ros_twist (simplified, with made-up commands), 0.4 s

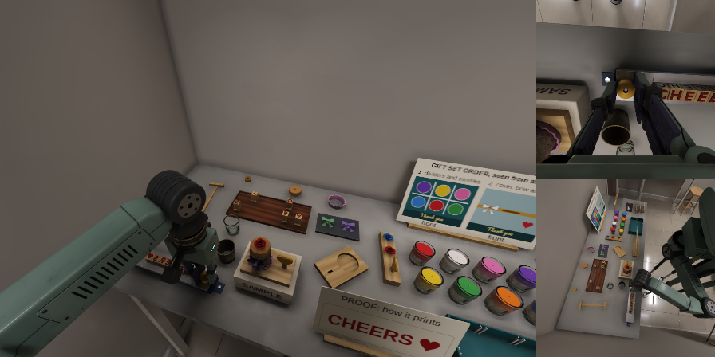R 436 252 49, 0 -1 -100, -7 100 -1, 23. Base. Camera 238 28 539, 74 26 -62, 33 -94 0

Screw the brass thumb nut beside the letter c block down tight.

twist: {linear: {x: 0.000, y: -0.001, z: 0.000}, angular: {x: 0.00, y: -0.01, z: -0.06}}
gripper: {position: 0.018}
cmd_vel: {linear: {x: 0.000, y: 0.000}, angular: {z: 0.000}}
